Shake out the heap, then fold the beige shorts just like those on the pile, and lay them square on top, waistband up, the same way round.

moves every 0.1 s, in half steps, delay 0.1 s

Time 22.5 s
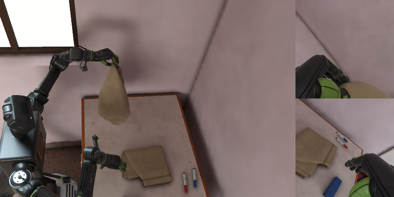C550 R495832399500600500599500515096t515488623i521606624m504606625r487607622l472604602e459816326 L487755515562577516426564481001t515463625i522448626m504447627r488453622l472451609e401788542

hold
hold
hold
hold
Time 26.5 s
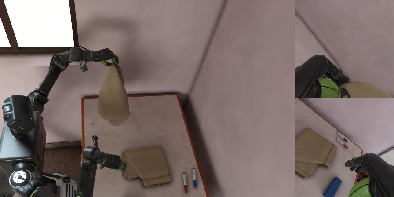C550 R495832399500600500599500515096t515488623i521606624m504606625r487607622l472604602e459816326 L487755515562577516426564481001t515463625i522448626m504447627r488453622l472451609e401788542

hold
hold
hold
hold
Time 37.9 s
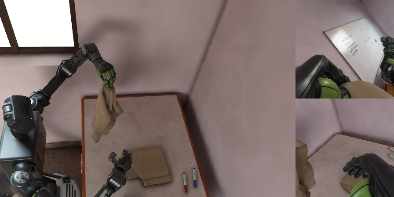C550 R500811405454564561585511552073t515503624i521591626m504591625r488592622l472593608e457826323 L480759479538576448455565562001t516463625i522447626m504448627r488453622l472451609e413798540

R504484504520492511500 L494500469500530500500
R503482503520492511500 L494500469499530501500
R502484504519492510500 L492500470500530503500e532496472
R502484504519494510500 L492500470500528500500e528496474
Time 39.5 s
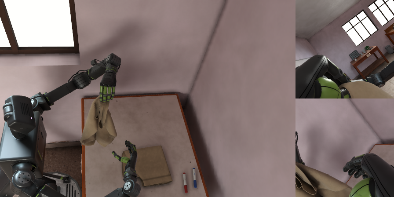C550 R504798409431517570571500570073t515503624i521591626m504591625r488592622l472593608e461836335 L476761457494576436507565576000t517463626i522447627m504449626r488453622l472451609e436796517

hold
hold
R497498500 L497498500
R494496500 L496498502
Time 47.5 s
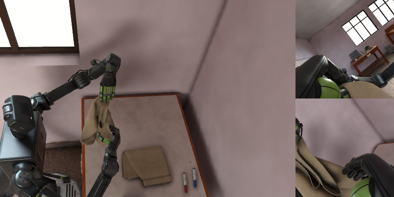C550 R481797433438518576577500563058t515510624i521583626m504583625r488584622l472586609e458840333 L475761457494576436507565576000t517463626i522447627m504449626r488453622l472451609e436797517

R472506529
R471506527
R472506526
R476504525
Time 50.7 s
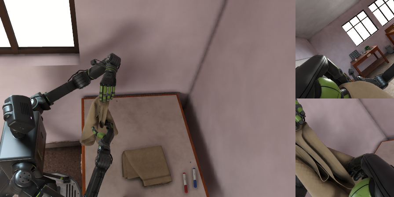C550 R473800442438518576577500563058t515510624i521583626m504583625r488584622l472586609e459842336 L475761457494576436507565576000t517463626i522447627m504449626r488453622l472451609e436797517

hold
hold
hold
hold
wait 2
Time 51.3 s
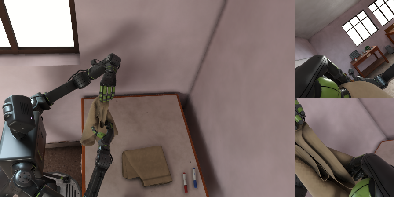C550 R473800442438518576577500563058t515510624i521583626m504583625r488584622l472586609e459842336 L475761457494576436507565576000t517463626i522447627m504449626r488453622l472451609e436797517

hold
hold
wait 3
R496496499503498500500t500502500i500498500m500498500r500498500l500498500
Rt500505500i500495500m500495500r500495500l500495500
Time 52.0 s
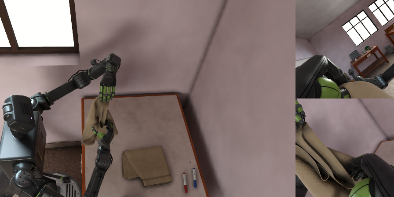C550 R473800442438518576577500563058t515510624i521583626m504583625r488584622l472586609e459842336 L475761457494576436507565576000t517463626i522447627m504449626r488453622l472451609e436797517

R497498500m500495500r500495500
Rt500504500i500495500m500495500r500495500l500496500
Rt500504500i500495500m500495500r500495500l500495500
Rt500504500i500494500m500495500r500495500
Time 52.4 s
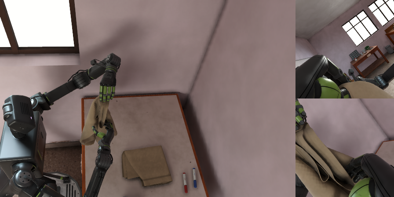C550 R473800443437517576577500564048t515515624i521577626m504577625r488578622l472580609e459842337 L475761457494576436507565576000t517463626i522447627m504449626r488453622l472451609e436797517

Rt500504500i500494500m500495500r500495500l500495500
Rt500504500i500494500m500495500r500495500l500495500
Rt500504500i500494500m500495500r500495500l500495500
Rt500504500i500494500m500495500r500495500l500495500
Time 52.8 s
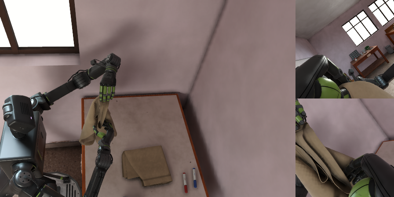C550 R473800443437517576577500564036t515520625i521570626m504571625r488572622l472573609e459842337 L475761457494576436507565576000t517463626i522447627m504449626r488453622l472451609e436797517

Rt500505500i500494500m500495500r500495500l500495500
Rt500505500i500494500m500495500r500495500l500495500
Rt500505500i500494500m500495500r500495500l500495500
Rt500505500i500493500m500495500r500495500l500494500
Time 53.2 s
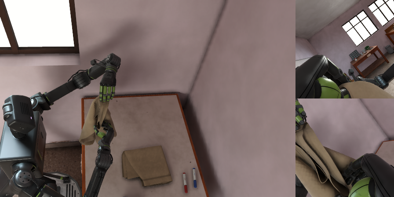C550 R473800443437517576577500564024t515525625i521563626m504565625r488566622l472567609e459842337 L475761457494576436507565576000t517463626i522447627m504449626r488453622l472451609e436797517

Rt500505500i500493500m500495500r500495500l501494500
Rt499505500i500493500m500495500r500495500l501494500
Rt499505500i500493500m500495500r500495500l500494500
Rt500506500i500493499m500494500r500495500l500495500
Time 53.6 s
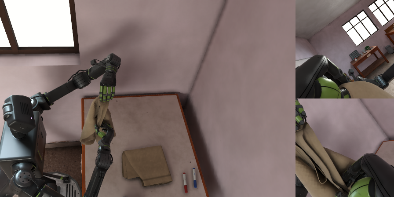C550 R473800443437517576577500564011t515531625i521555626m504558626r488559622l473560609e459842336 L475761457494576436507565576000t517463626i522447627m504449626r488453622l472451609e436797517

Rt500506500i500493498m500494500r500495500l500494500
Rt500506500m500494500r500495500l500494500
Rt500507500m500494500r500495500l500494500
Rt500508499m500494499r500494500l500495500
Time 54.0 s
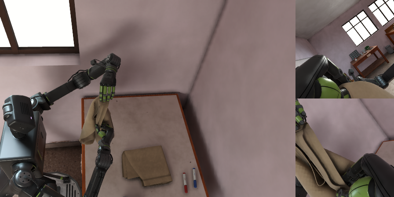C550 R473800443437517576577500564002t515535625i521550626m504552626r488553622l472553610e459842336 L475761457494576436507565576000t517463626i522447627m504449626r488453622l472451609e436797517

Rt501511497i499495498m500496498r500494500
Rt503526489i498486494m500492495
Rt505539480i497478490m501489493
Rt506542477i498476488m501487493
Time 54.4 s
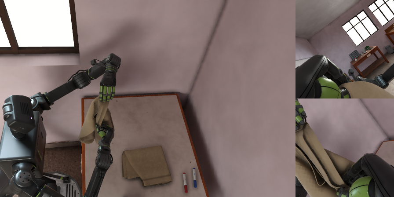C550 R473800443437517576577500564000t514537625i520551626m503550626r488547622l472549610e459842336 L475761457494576436507565576000t517463626i522447627m504449626r488453622l472451609e436797517

hold
hold
Ri497476488m497488493
hold
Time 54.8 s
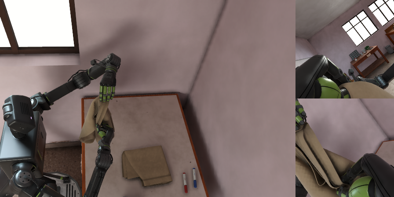C550 R473800443437517576577500564000t516538625i521551626m508550626r488547622l472549610e459842336 L475761457494576436507565576000t517463626i522447627m504449626r488453622l472451609e436797517

hold
hold
hold
hold
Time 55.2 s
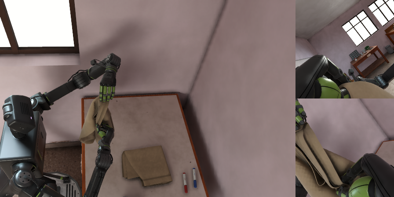C550 R473800443437517576577500564000t516538625i522550626m508550626r488547622l472549610e459842337 L475761457494576436507565576000t517463626i522447627m504449626r488453622l472451609e436797517

hold
hold
hold
hold
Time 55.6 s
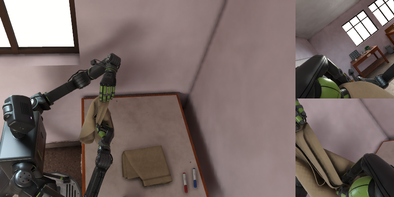C550 R473800443437517576577500564000t516538625i522550626m508550626r488547622l472549610e459842337 L475761457494576436507565576000t517463626i522447627m504449626r488453622l472451609e436797517

hold
hold
hold
hold
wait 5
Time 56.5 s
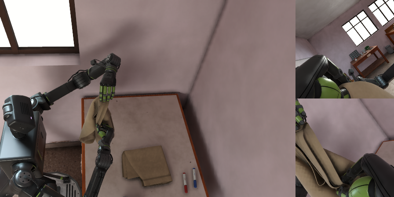C550 R473800443437517576577500564000t516538625i522550626m508550626r488547622l472549610e459842336 L475761457494576436507565576000t517463626i522447627m504449626r488453622l472451609e436797517

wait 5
R497490500498502490500 L496500504
R499480499497504480500 L496502510501496499500
R499476499495504476500 L496502513
R499476499497504475500 L496502513500496500500
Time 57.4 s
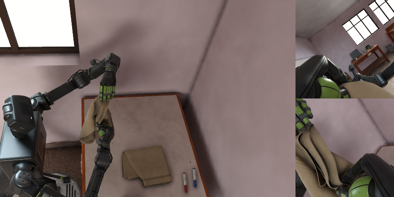C550 R473798442440524576578494563000t516538625i522551626m508550626r488547622l472549610e460840337 L475762458495577436506564576000t517463626i522447627m504449626r488453622l472451609e436797518

R500474497497506475500 L497502511500496500500
R500474497495506473500 L497502511500494500500
R501474499495506470500 L496502513500494500500
R500472500495506470500 L496504513501496501500
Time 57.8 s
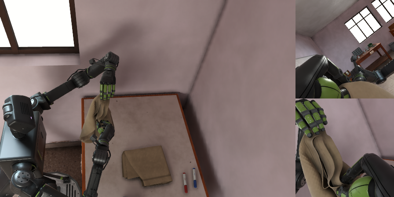C550 R474793442450538578577480560000t516538625i522551626m508550626r488547622l472549610e462834336 L476763461498576436503564576000t517463626i522447627m504449626r488453622l472451609e434798521

R499470499497504469500 L496504513501496501500
R499470499497504469500 L497504514500494500500e489502514
R499470499495506468500 L496504516500494500500
R499470499495508465500 L495504514500494500500
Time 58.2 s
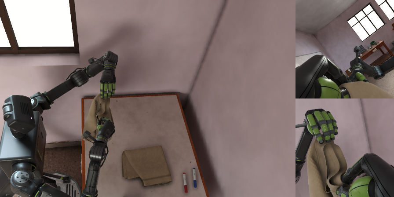C550 R475788442463551578573464558000t516538625i522551626m508550626r488547622l472549610e463828337 L476765465500577436500564577000t517463626i522447627m504448626r488453622l472451609e432800524

R499470499495508465500 L496504516500494500500
R497470497494506466500 L496504516501494499500
R497470497495506468500 L496504516501494499500
R499470499496506466500 L497504514500494500500
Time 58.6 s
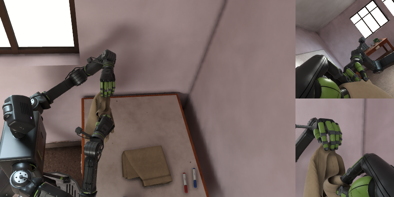C550 R476782442482562576564448557000t517538625i522551626m508550626r488547622l472549610e464821338 L475766469503577436497564577000t517463626i522447627m504448626r488453622l472451609e429801527

R499470499496506466500 L497504514500494500500
R500472497495506468500 L497504514500494500500
R500474497495506468500 L496502513501494501500
R497474497495506470500e499472499 L496502513501494501500
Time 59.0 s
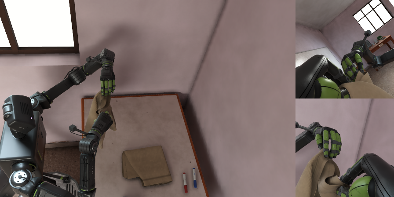C550 R477776442502567574552436556000t517538625i522551626m508550626r488547622l472549610e465816338 L476768472506577436493564576000t517463626i522447627m504448626r488453622l472451609e427803530

R497476497497504472500 L496502513500496500500
R497478497497504472500 L496504510500496500500
R499478499497504475500 L497504509500496500500
R499478499497504475500 L496502510500496500500
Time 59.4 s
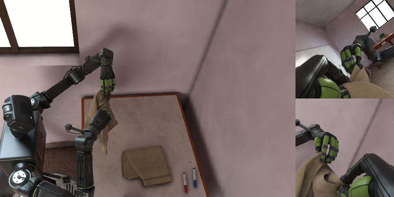C550 R478772442519567572539428557000t517539625i522551626m508550626r488547622l472549610e464811338 L476769475508577436490564576000t517463626i522447627m504448626r488453622l472451609e425804532

R499480499497506475500 L496502510500496500500
R497482497497504477500 L497502509501496499500
R497488497498502487500
R498494496
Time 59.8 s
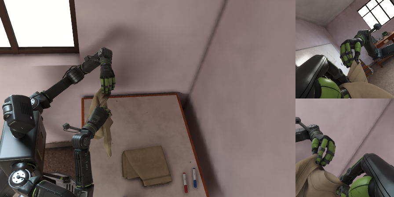C550 R479768442533565569528424558000t517539625i522551626m508550626r488547622l472549610e464807338 L476770478511577437488564576000t517463626i522447627m504448626r488453622l472451609e423805534

hold
hold
hold
hold
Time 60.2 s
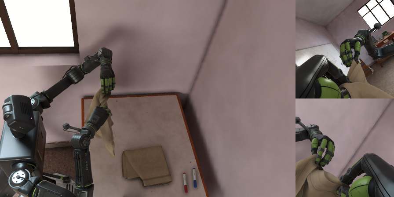C550 R479768442533564569528423558000t517539625i522551626m508550626r488547622l472549610e464807338 L476770478511577437488564576000t517463626i522447627m504448626r488453622l472451609e423805534

R496498496 L496496496
hold
hold
hold
